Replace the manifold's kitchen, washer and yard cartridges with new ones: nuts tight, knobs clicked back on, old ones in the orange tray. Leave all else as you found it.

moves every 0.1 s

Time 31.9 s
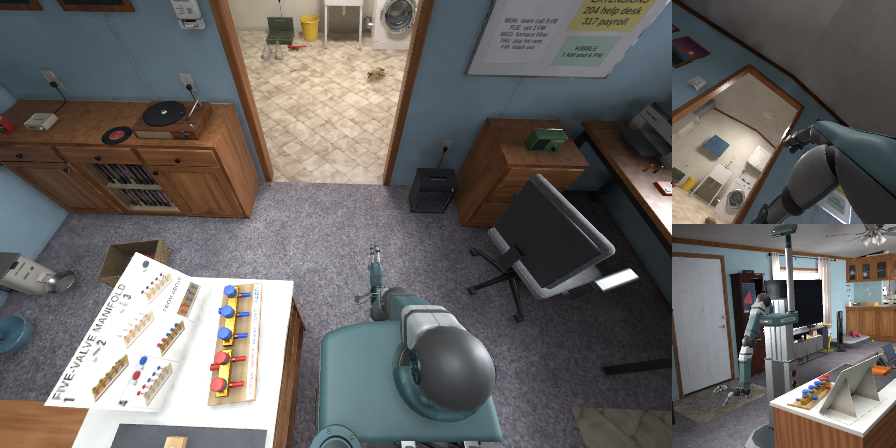C556 R540765385495536593508407536096t515488623i524605624m506606625e543686308 E500556

R532502500500508500500
R532502499500508500500
R533502498500508500500
R531502498500507500500
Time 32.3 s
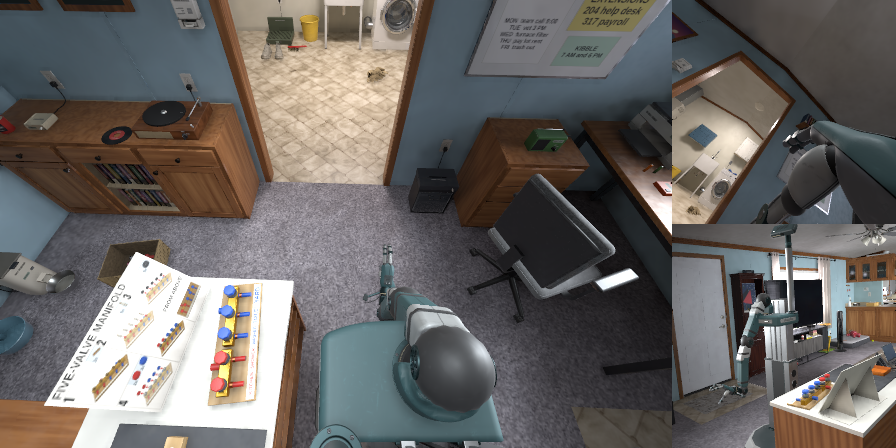C556 R554765384506536593512407535096t515488623i524605624m506606625e548686308 E500556

R520502499500505500500
hold
hold
hold
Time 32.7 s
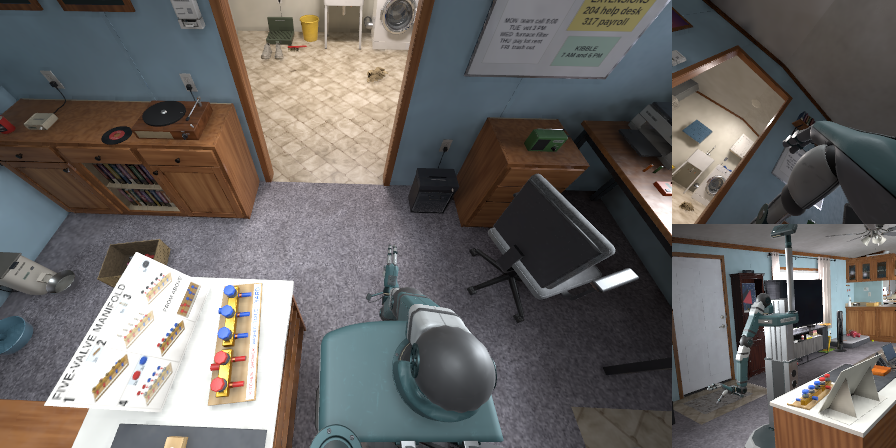C556 R557764384508536593513407535096t515488623i524605624m506606625e550686307 E500556

R499507493498500500500
R498512487496500500500
R498515483495500501500
R498515483495500501500
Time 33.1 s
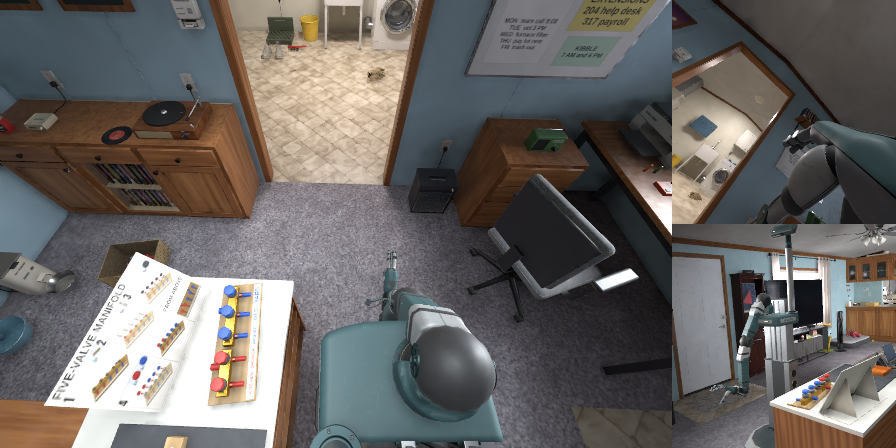C556 R556769378508541591514409540096t515488623i524605624m506606625e550686307 E500556

R497514482495500501500
R497514482495500501500
R497514482495500501500
R497513481494500501500
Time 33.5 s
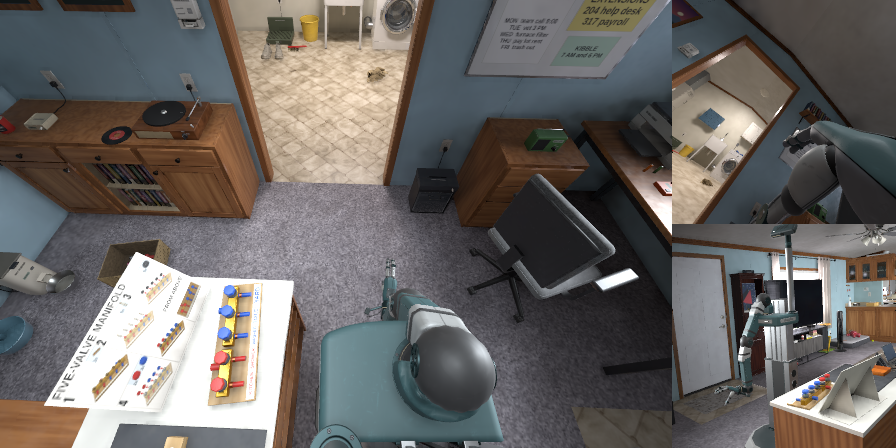C556 R555774370507548587515413547096t515488623i524605624m506606625e550687307 E500556

R500502500500500500500
hold
hold
hold
hold
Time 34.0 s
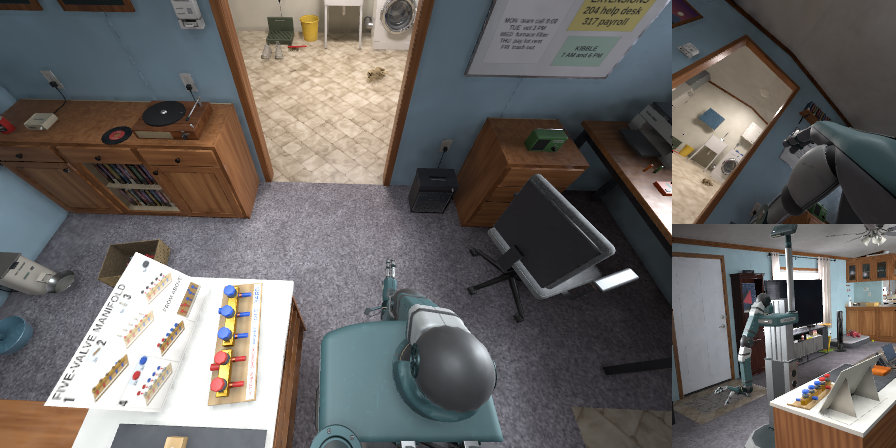C556 R555774371507547588515412546096t515488623i524605624m506606625e550687307 E500556

R501500504501500500500
R503491519504500499500
R505483531506500499500
R504487525505500499500
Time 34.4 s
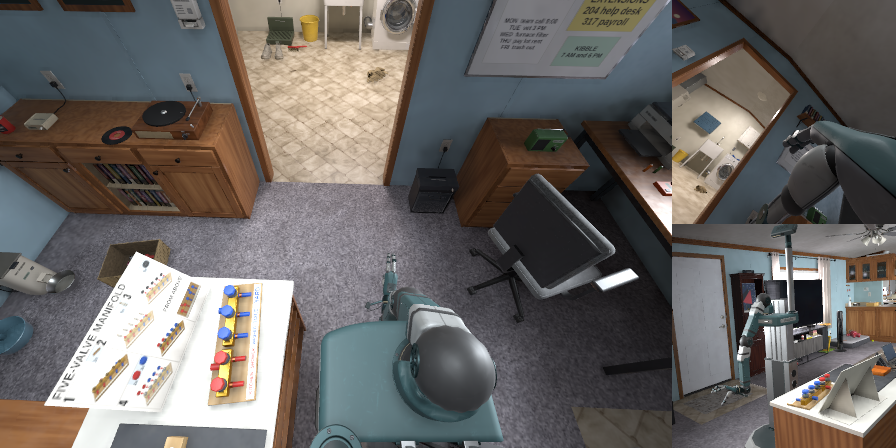C556 R556769378508543590514410541096t515488623i524605624m506606625e550686308 E500556

hold
hold
hold
R502495512503500500500
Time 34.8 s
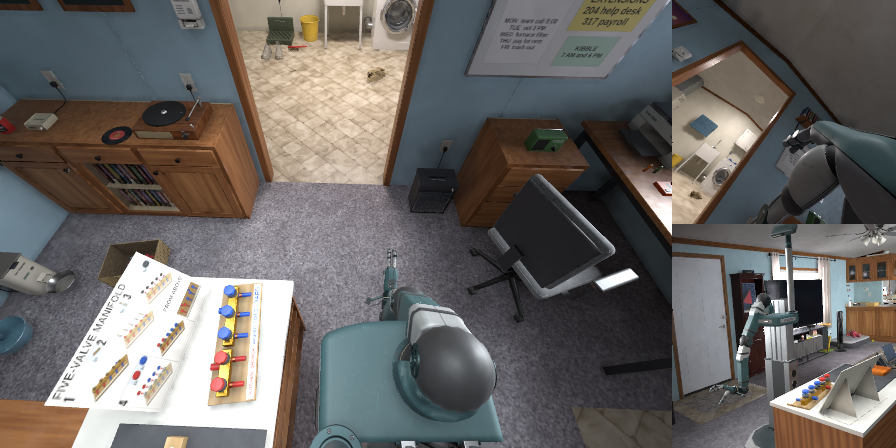C556 R557768380508541591514409540096t515488623i524605624m506606625e550686308 E500556

R503488522505500500500
R503491517504500500500
R501498506
hold
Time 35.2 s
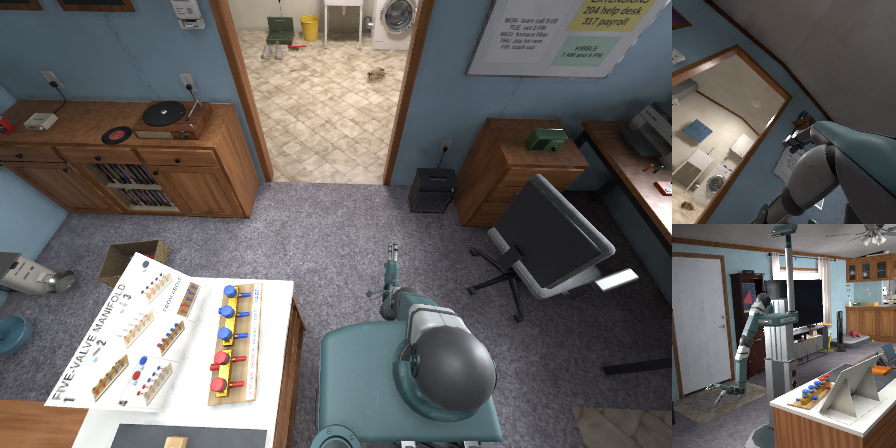C556 R558764386508536593514407535096t515488623i524605624m506606625e550686308 E500556

hold
R509502500500502500500
R517502499500504500500
R500502500500500500500
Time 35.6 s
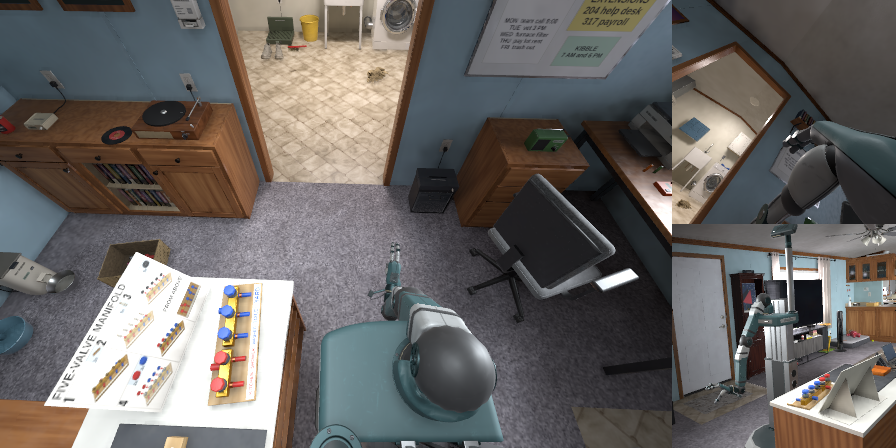C556 R561764386511536593515407535096t515488623i524605624m506606625e551686307 E500556

hold
hold
hold
hold
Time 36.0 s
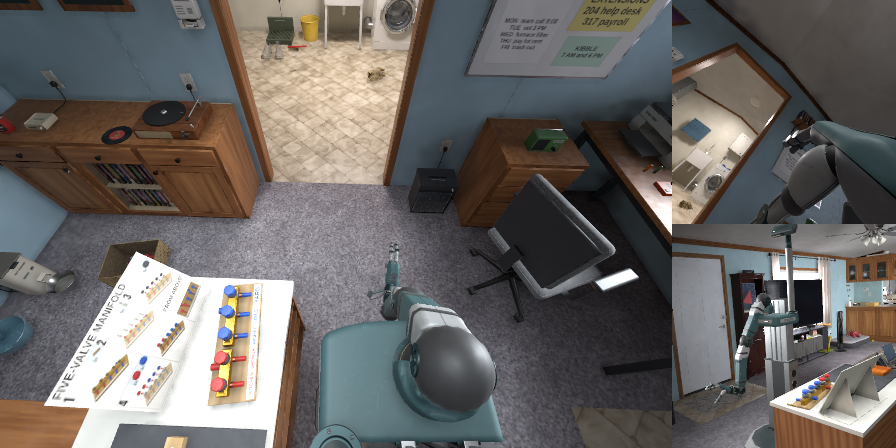C556 R559764386509536593514407535096t515488623i524605624m506606625e551686308 E500556

R501501502
R501498506501500500500
R502495511503500500500
R502494512503500499500
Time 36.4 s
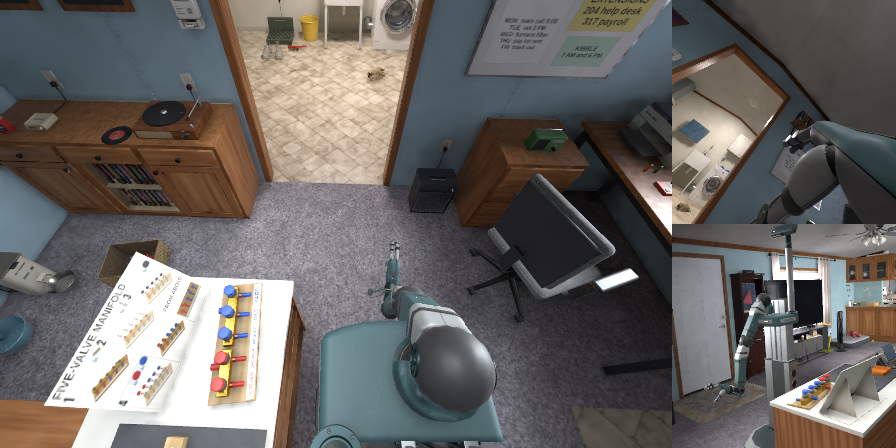C556 R559762389509534593514407533096t515488623i524605624m506606625e551686307 E500556

R501495509502500499500
R501498505
hold
hold
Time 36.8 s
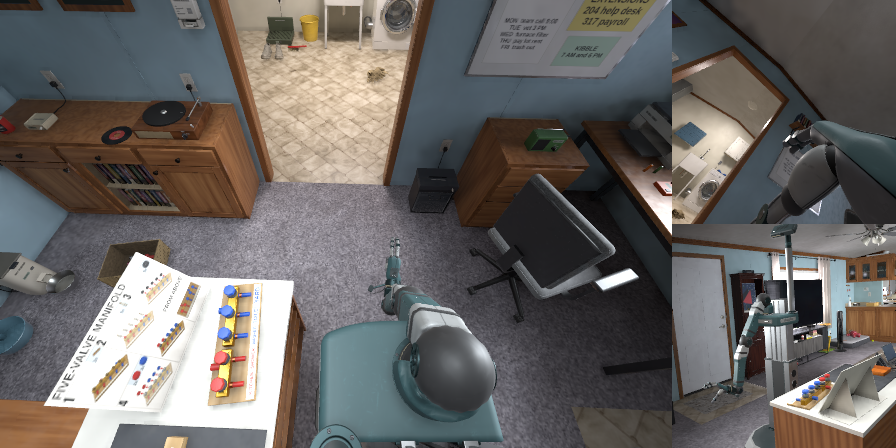C556 R560760391509533594513406531096t515488623i524605624m506606625e551686308 E500556

hold
R500500504501500500500
R501498506
R501496508502500500500
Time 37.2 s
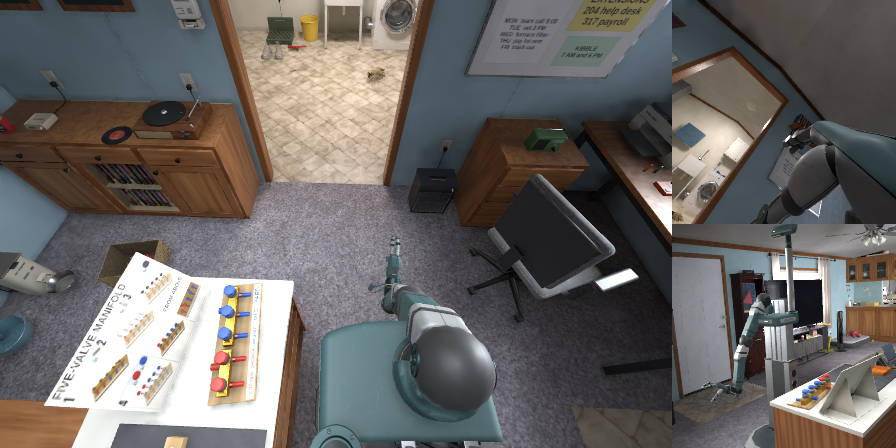C556 R560759392509532594513406530096t515488623i524605624m506606625e551686308 E500556

R502495509502500500500
R502495509502500500500
R500502501500500500500
hold
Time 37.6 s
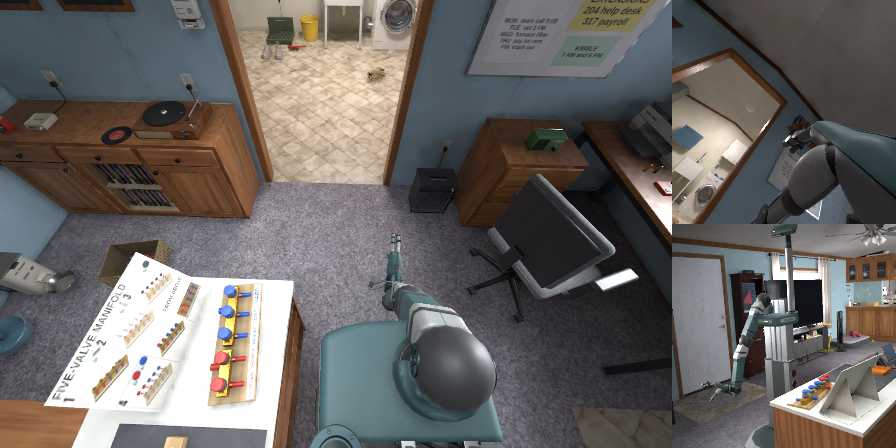C556 R560758394509531595513405529096t515488623i524605624m506606625e551685308 E500556

hold
hold
hold
R500502504499500500500
R499500521493499501500
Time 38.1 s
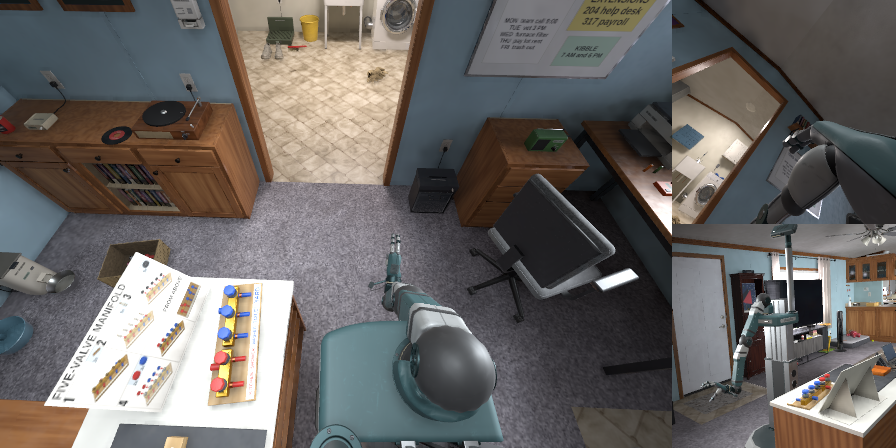C556 R560758395509531595513405530096t515488623i524605624m506606625e551685309 E500556

R497496539487498501500
R493493545483497501500
R489490540482497501500
R485486532482496501500
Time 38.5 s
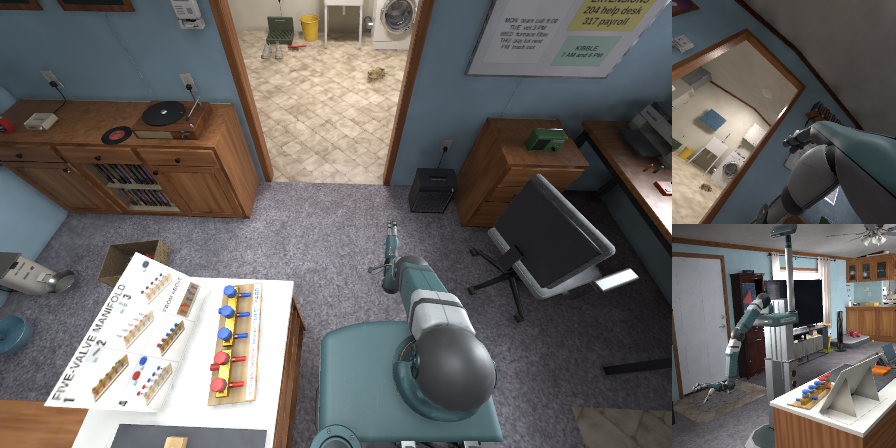C556 R557755411506551586513414550096t515488623i524606624m506606625e551669327 E500556

R482482526482496501500
R480479520482496500500
R478475516482495500500
R476470510482495500500
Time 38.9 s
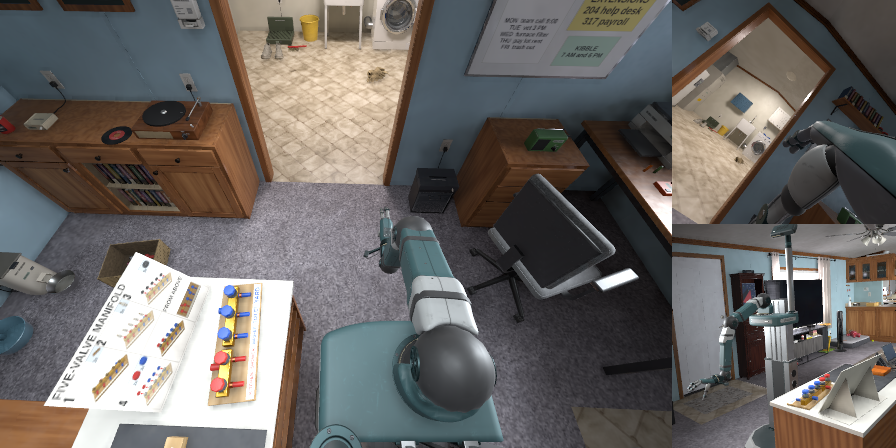C556 R549747419501571570510430571096t515488623i524606624m506606625e548644342 E500556

R475466504482495500500
R475462498482495499500
R475459493483495499500
R476457489484495499500
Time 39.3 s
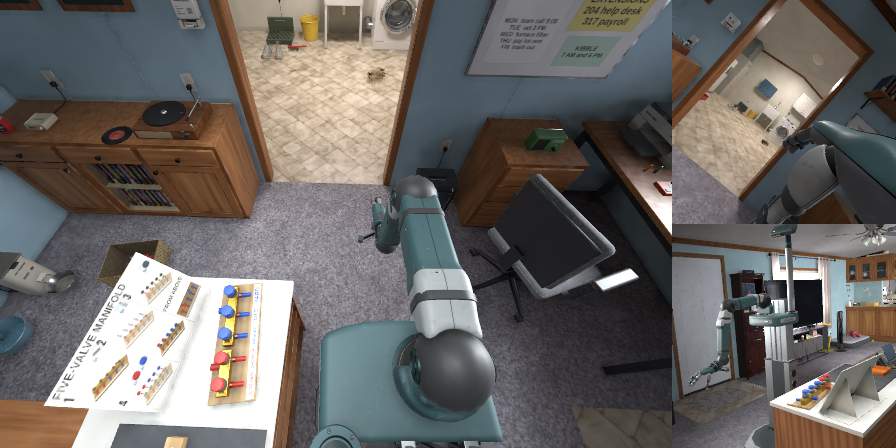C556 R539731418497587550504450587096t515488623i524606624m506606625e543615347 E500556

R477457486485495499500
R480457483486496499500
R482457481487496499500
R484457480489496498500
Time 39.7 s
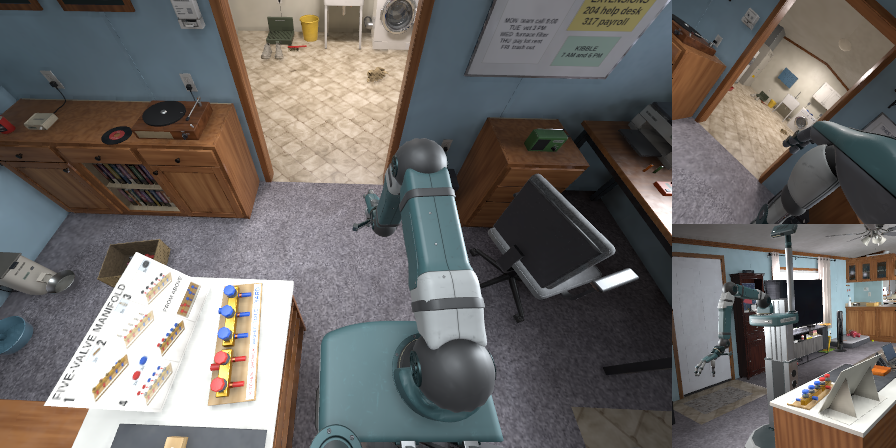C556 R530712410496595531497468595096t515488623i524606624m506606625e538587343 E500556

R485457479490496498500
R486458478490496499500
R488458477490497499500
R489458476491497499500
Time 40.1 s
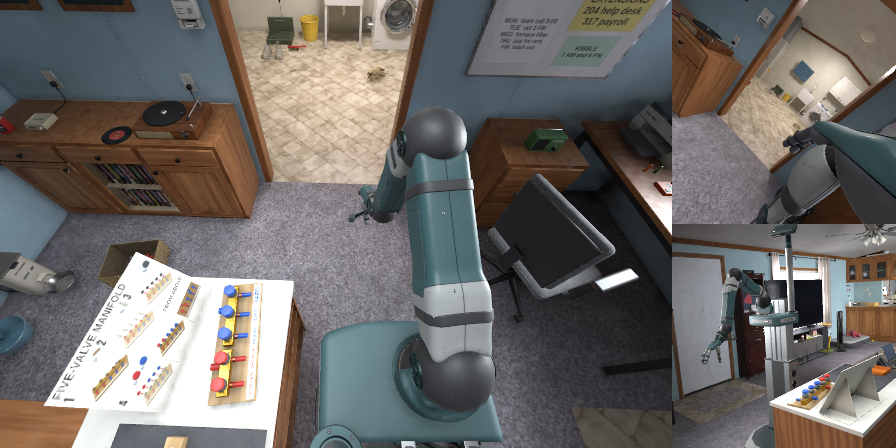C556 R525694400497598518491482598096t515488623i524606624m506606625e536566332 E500556

R490457476492497499500
R492457476493497499500
R493457476493497499500
R494457476494497499500
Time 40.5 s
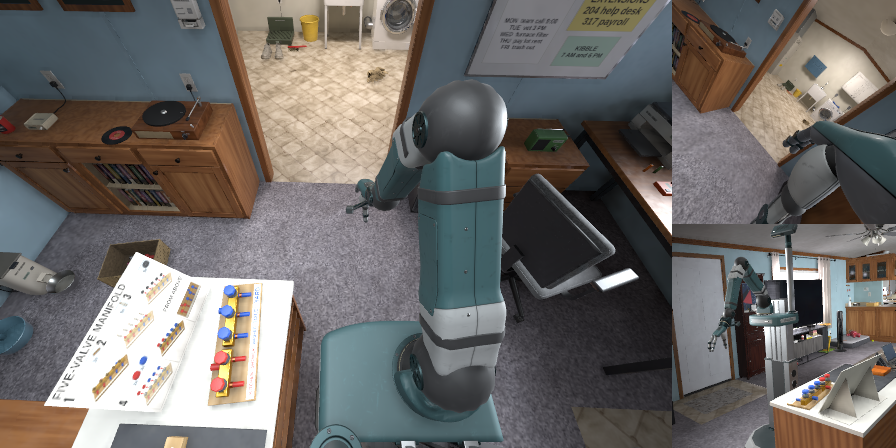C556 R522675389499600508487492599096t515488623i524606624m506606625e536548316 E500556

R495457476494498499500
R496457476495498499500
R497459479496498499500
R498474488
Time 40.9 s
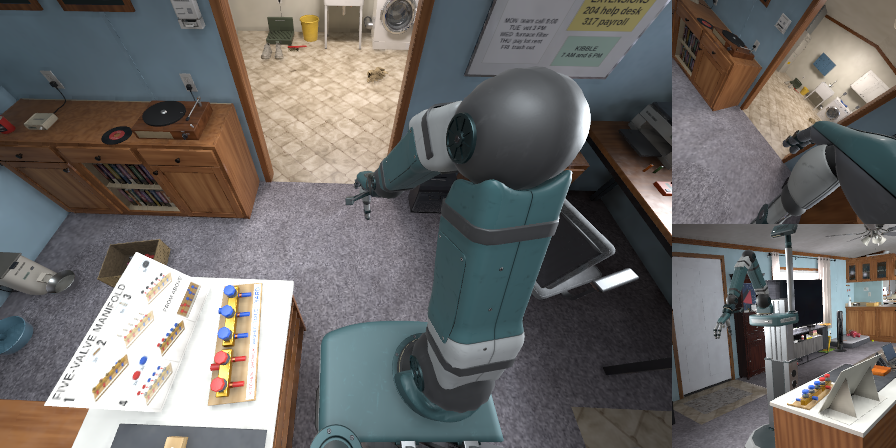C556 R520657378500600501483499599096t515488623i524606624m506606625e538536296 E500556

R499491497
hold
hold
hold
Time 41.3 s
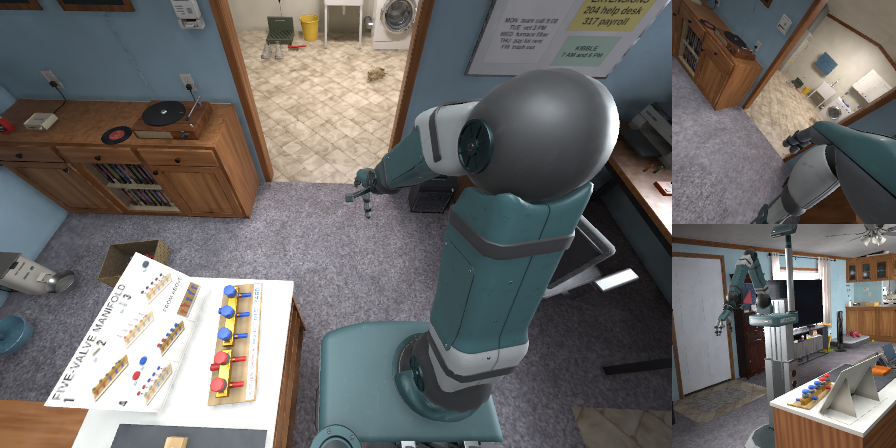C556 R520654377500600500483500599096t515488623i524606624m506606625e538535293 E500556

hold
R500500500
R500500501
hold
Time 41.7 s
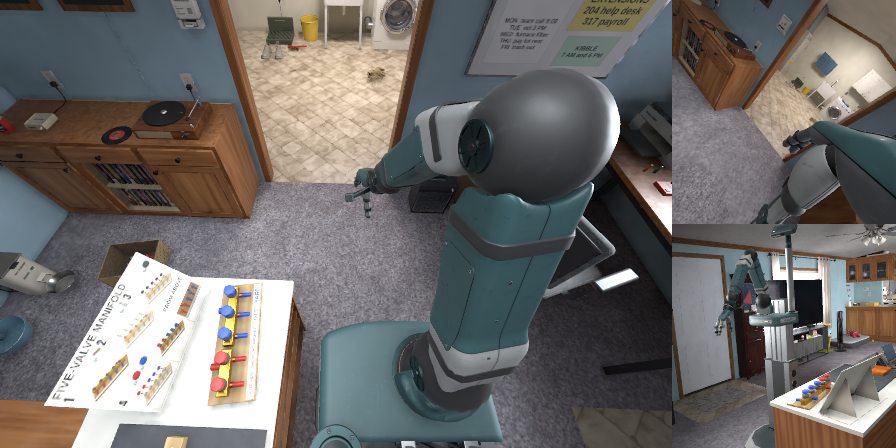C556 R520654377500600500483500599096t515488623i524606624m506606625e538535293 E500556

hold
hold
B500500502
B500500507
B500500515
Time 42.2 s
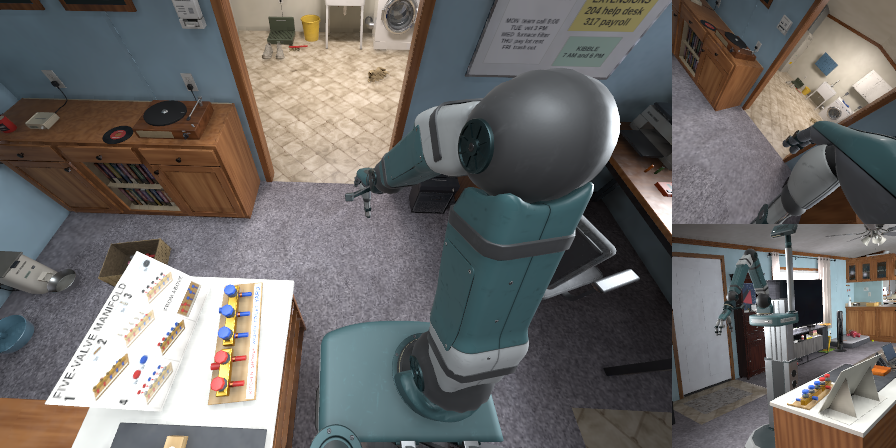C556 R520654377500600500483500599096t515488623i524606624m506606625e538535293 E500556

B500500524
R499501500 B500500533
B500500540
B500500547
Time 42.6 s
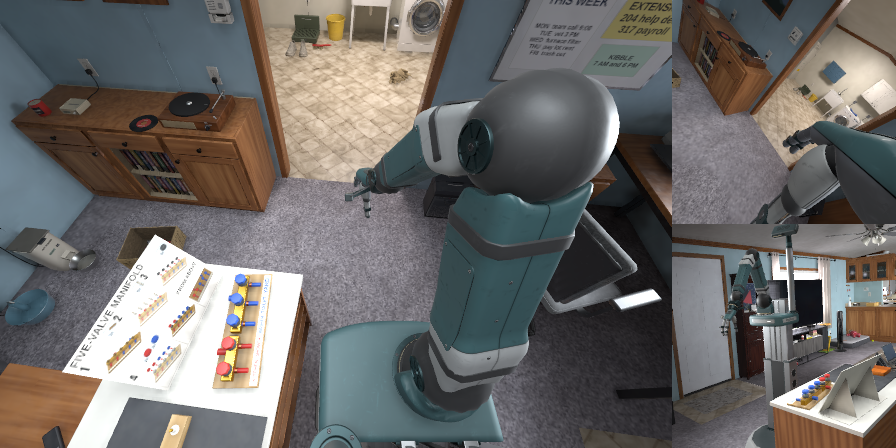C556 R520654377500600500483500599096t515488623i524606624m506606625e538535293 E500556

R500501499 B500500554
B500500560
R499501500 B500500566
R499501500 B500500571
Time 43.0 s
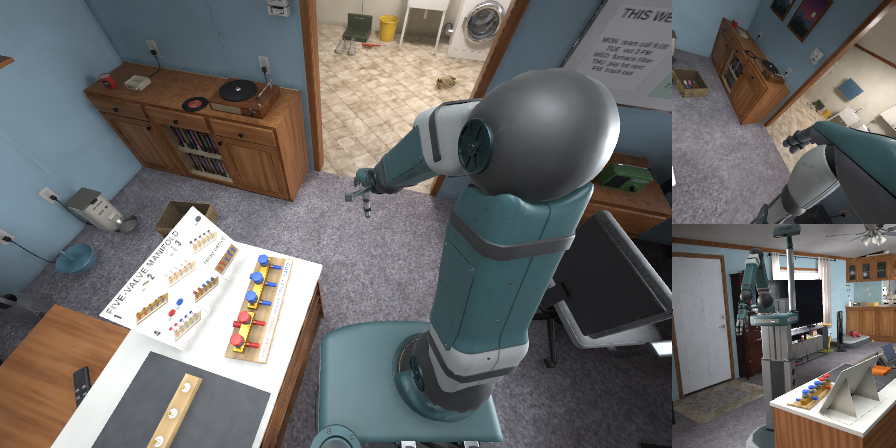C556 R519654377500600500483500599096t515488623i524606624m506606625e538535293 E500556

B500500575
B500500578
B500500581
B500500584
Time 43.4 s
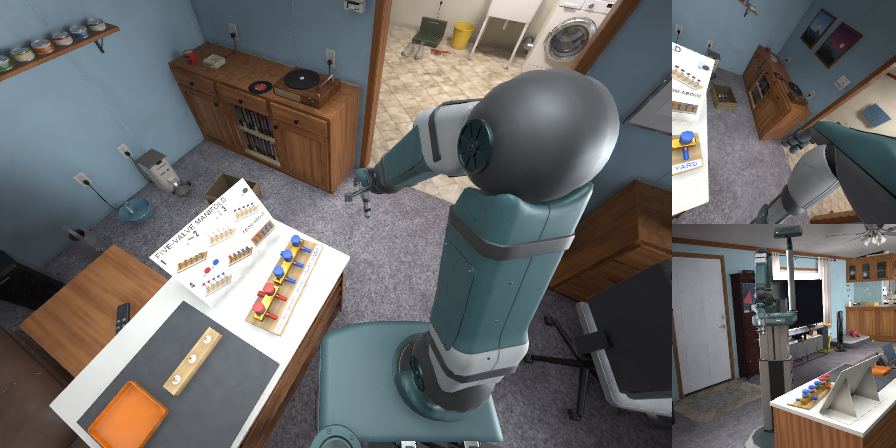C556 R519654377500600500483500599096t515488623i524606624m506606625e538535293 E500556

B500500585
B500500585
R500501500500500500500 B500500584
B500500583
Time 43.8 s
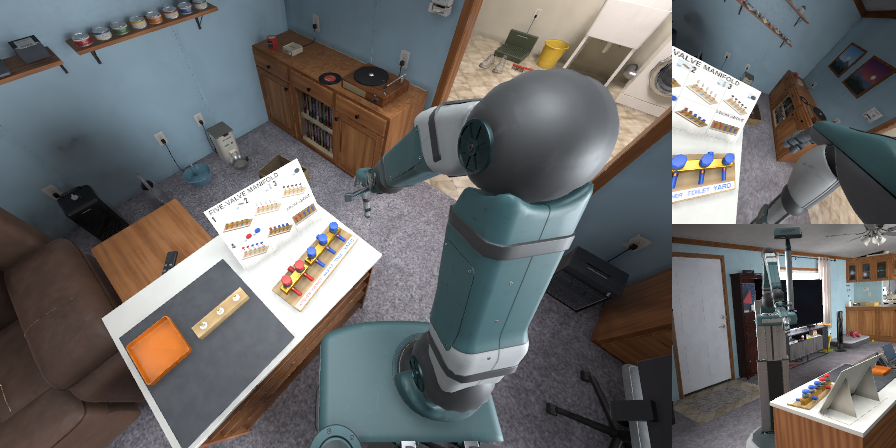C556 R519654377500600500483500599096t515488623i524606624m506606625e538535293 E500556

B500500582
B500500578
B500500574
B500500570
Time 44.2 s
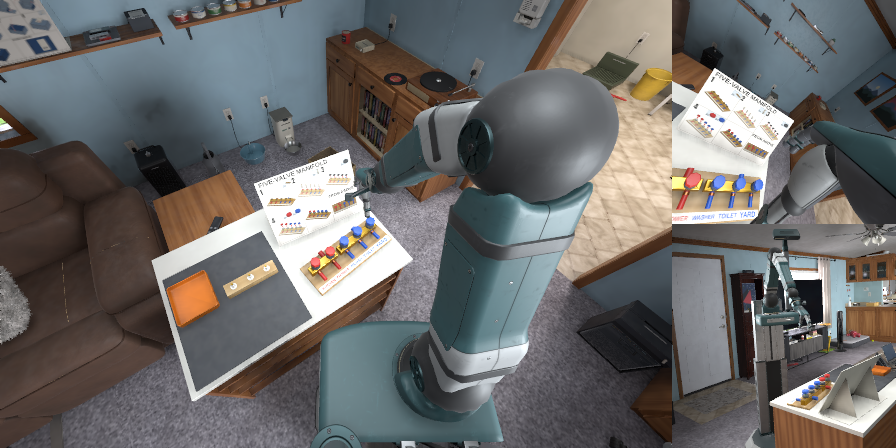C556 R519654377500600500483500599096t515488623i524606624m506606625e538535293 E500556

B500500565
B500500559
B500500552
B500500546
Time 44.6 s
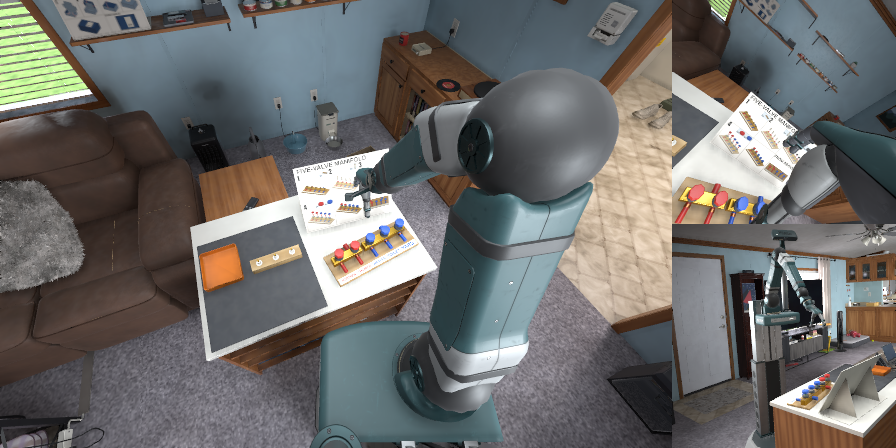C556 R519654377500600500483500599096t515488623i524606624m506606625e538535293 E500556

B500500539
R501501500 B500500531
B500500523
B500500514
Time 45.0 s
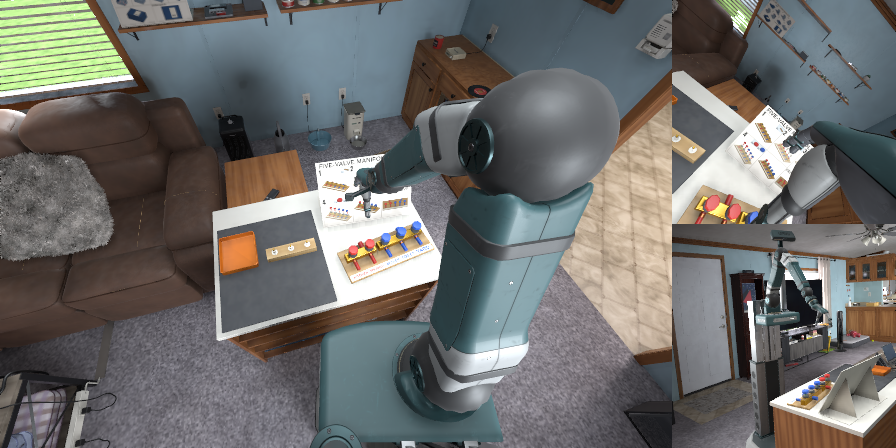C556 R520654377500600500483500599096t515488623i524606624m506606625e538535293 E500556

R501501500
hold
hold
hold
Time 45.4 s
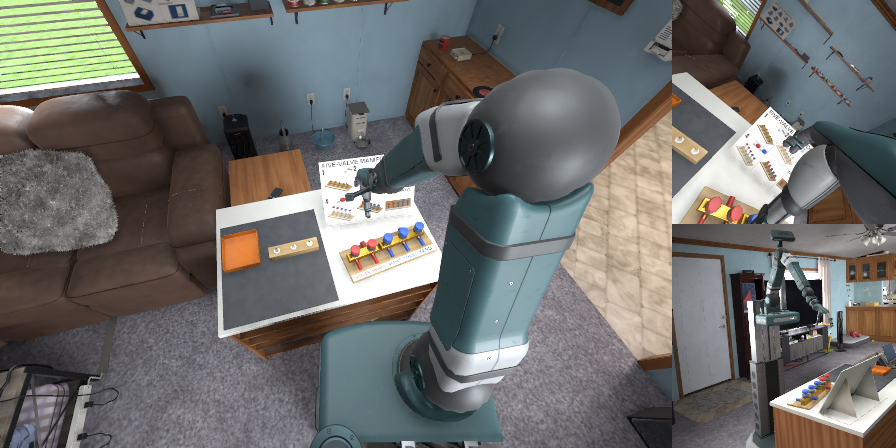C556 R520654377500600500483500599096t515488623i524606624m506606625e538535293 E500556

hold
R500502500
R500507500e500505498
R500515500e500513497
R500522500e500520498
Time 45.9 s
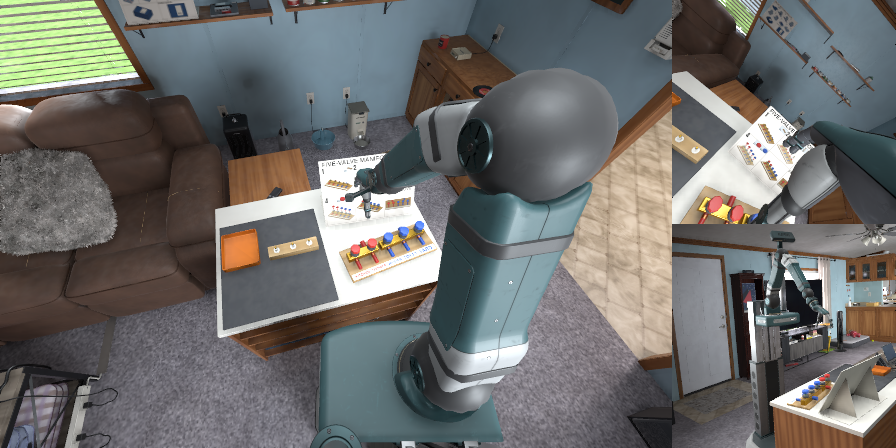C556 R520654377500600500483500599096t515488623i524606624m506606625e538535293 E500556

R500526500e500522500
R501527500e500522502
R501525500e500520500
R500522500e500520498
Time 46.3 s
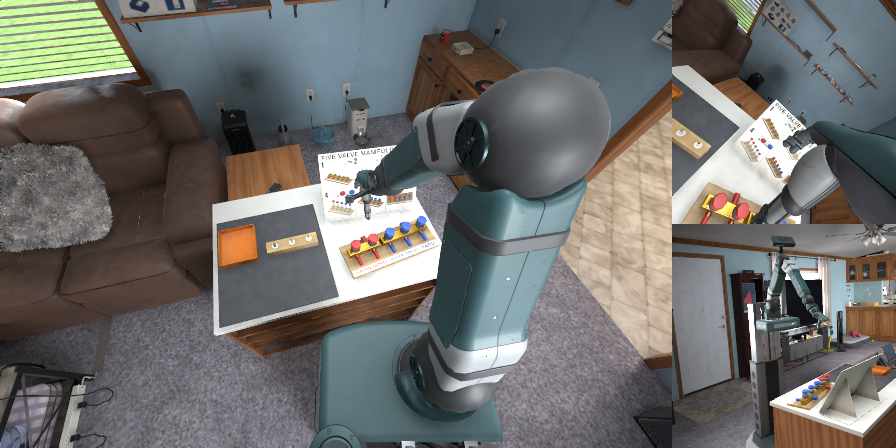C556 R520656377500600500483500599096t515488623i524606624m506606625e538536295 E500556

R499520500e500520496
R499521500e500520497
R500522500e500520498
R501521500e501519497
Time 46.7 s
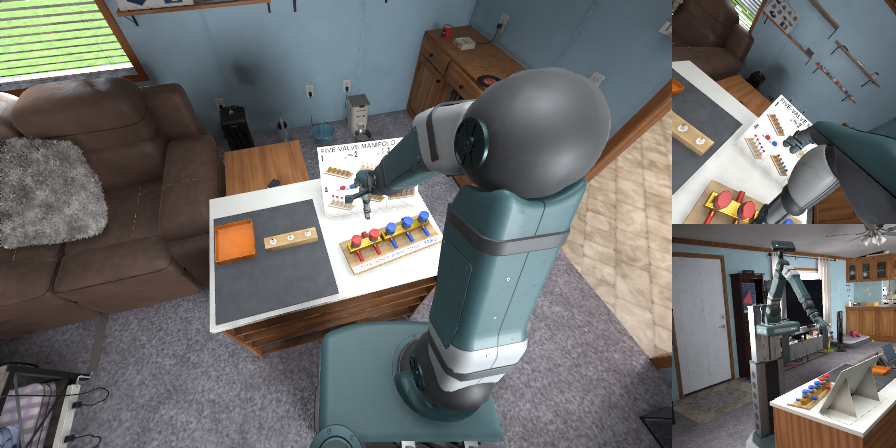C556 R520656377500600500483500599096t515488623i524606624m506606625e538535294 E500556

R501521500e501519497
R500519500e501519495
R500514500e501516492
hold
